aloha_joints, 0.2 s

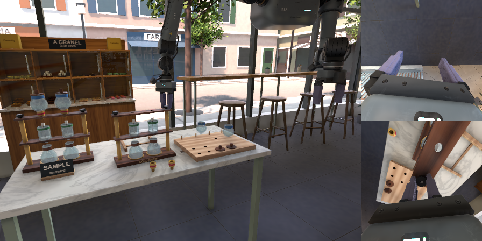R joints -21 98 -71 89 3 8 -47, 47 -670 984, 0 0 -100, -65 -76 0, 26. L joints 9 -7 -39 89 -1 -101 41, 389 -50 1032, 0 0 -100, 0 100 0, 94. Torso joints 688. Base. Camera 1110 -818 1181, -95 20 -25, 21 98 -2
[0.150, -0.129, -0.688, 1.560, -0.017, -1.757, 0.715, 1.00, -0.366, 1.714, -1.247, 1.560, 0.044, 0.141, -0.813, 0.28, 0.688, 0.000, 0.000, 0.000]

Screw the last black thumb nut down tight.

[0.150, -0.129, -0.689, 1.560, -0.017, -1.757, 0.715, 1.00, -0.352, 1.713, -1.258, 1.560, 0.040, 0.142, -0.667, 0.17, 0.688, 0.000, 0.000, 0.000]
